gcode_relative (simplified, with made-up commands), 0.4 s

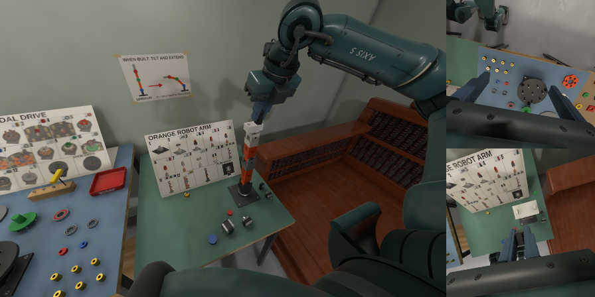R 429 -268 437, 35 -1 -94, -5 -100 0, 13. L 274 393 379, 0 0 -100, 0 100 0, 110. Base. Head -22 38. Camera 109 -32 622, 73 -29 -62, -37 -93 0

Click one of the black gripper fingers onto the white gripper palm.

T1 G91 G1 X41.2 Y-35.1 Z-5.4 A0.0 B-0.1 C2.6 S0.2
